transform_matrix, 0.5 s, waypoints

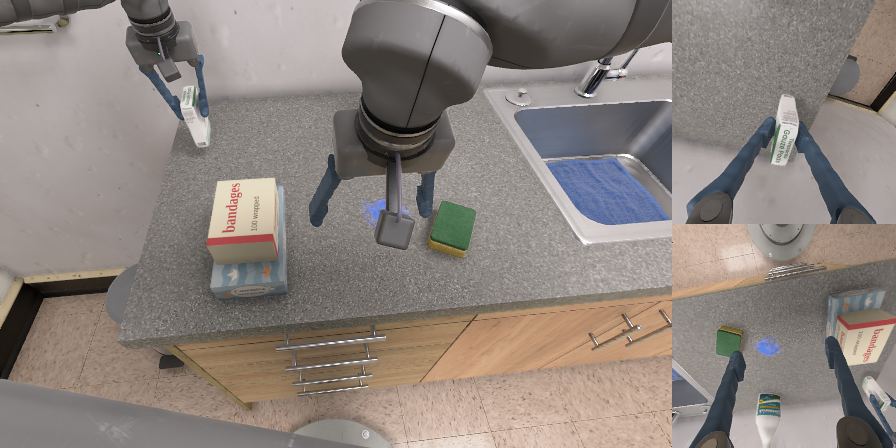R 373 11 178, 25 7 -97, -26 97 0, 124. L 635 388 108, 16 6 -98, -38 93 0, 27. Camera 93 12 509, 60 9 -80, 16 -99 0
right matrix: -0.933 -0.259 0.249 0.373 -0.250 0.966 0.068 0.011 -0.258 0.002 -0.966 0.178; gripper: 0.124
left matrix: -0.912 -0.377 0.161 0.635 -0.371 0.926 0.065 0.388 -0.173 -0.001 -0.985 0.108; gripper: 0.027

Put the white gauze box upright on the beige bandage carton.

right matrix: -0.933 -0.259 0.248 0.373 -0.250 0.966 0.068 0.011 -0.257 0.001 -0.966 0.178
left matrix: -0.937 -0.310 0.162 0.523 -0.305 0.951 0.055 0.302 -0.171 0.002 -0.985 0.204; gripper: 0.025
